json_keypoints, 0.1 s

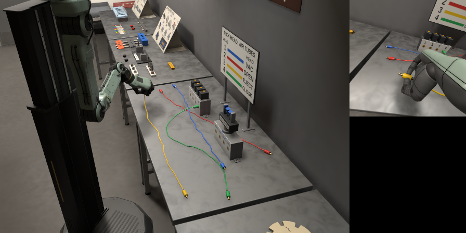R 91 481 934, -14 33 -93, 90 43 2, 3, tips 23 39 128, 25 69 130, 8 54 77, -13 51 68. Base. Camera 956 -1050 1862, -34 77 -53, 92 38 -4
{"arm": {"points": [107.8, 441.6, 1045.4, 80.3, 476.4, 933.3, 101.3, 486.5, 933.7], "thumb": [22.7, 38.8, 128.2], "index": [24.9, 68.7, 130.4], "middle": [8.2, 53.6, 76.9], "ring": [-13.4, 51.3, 68.3]}, "base": [0.0, 0.0, 0.000]}

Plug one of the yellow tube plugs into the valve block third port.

{"arm": {"points": [128.8, 438.0, 1058.8, 111.1, 476.4, 946.0, 130.3, 482.0, 946.7], "thumb": [23.7, 45.7, 125.2], "index": [25.9, 62.7, 127.4], "middle": [8.2, 53.6, 76.2], "ring": [-13.3, 51.4, 68.1]}, "base": [0.2, 0.0, 0.000]}
